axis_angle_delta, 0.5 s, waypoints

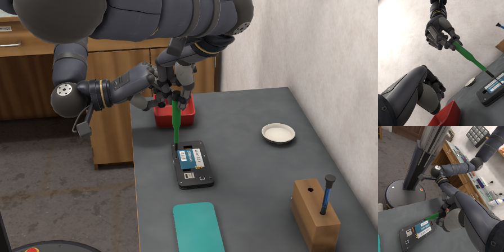R 431 -91 1023, 2 2 -100, -79 61 0, 1, tips 15 36 124, 16 61 124, 7 45 63, -10 43 56, -22 42 51. L 418 22 961, 83 26 -49, -51 2 -86, 0, tips 21 -44 81, 17 -48 124, 6 -44 74, -10 -40 66, -23 -38 60. Base. Camera 509 -868 1489, -6 83 -56, 100 7 -1

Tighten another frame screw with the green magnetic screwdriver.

right position: 0.0 -0.4 -0.4; rotation: 0.00 0.00 -1.00 31.3; gripper: 0.0; thumb: 0.2 1.8 -0.7; index: 0.4 -1.9 -0.8; middle: 0.0 0.0 0.0; ring: 0.0 -0.1 0.0; little: 0.1 -0.1 0.1
left position: 0.0 -0.1 0.0; rotation: 0.96 0.28 -0.02 0.1; thumb: 0.0 0.0 0.0; index: 0.0 0.0 0.1; middle: 0.0 0.0 0.1; ring: 0.0 0.0 0.0; little: 0.0 0.0 0.0
base: 0.0 0.0 0.0
